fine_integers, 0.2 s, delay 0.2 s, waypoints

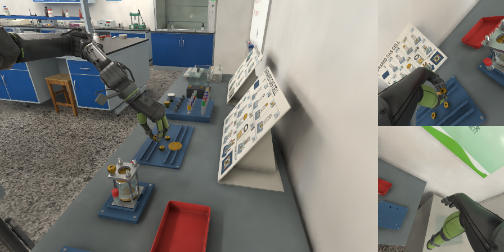R 501 -147 423, 0 0 -100, 100 0 0, 96, tips 15 -12 123, 21 106 124, 4 106 125, -13 107 122, -28 104 102. L 426 445 98, 6 12 -99, -99 -14 -7, 10, tips 15 -35 124, 24 -61 126, 6 -59 124, -10 -43 56, -22 -42 51. Base. Camera 787 -55 467, -38 79 -48, 90 44 1
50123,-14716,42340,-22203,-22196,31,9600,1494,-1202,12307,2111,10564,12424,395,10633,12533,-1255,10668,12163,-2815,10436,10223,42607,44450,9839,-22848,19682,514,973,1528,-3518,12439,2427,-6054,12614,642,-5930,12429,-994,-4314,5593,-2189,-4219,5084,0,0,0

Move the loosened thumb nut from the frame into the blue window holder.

50139,-14714,42337,-22204,-22199,17,9600,1492,-1200,12307,2112,10562,12425,393,10631,12533,-1256,10666,12164,-2815,10434,10224,42486,45449,7705,-20481,22087,168,0,1753,-5257,11799,2164,-4868,12197,622,-5367,12170,-1011,-4269,5563,-2145,-4199,5106,21,4,-9
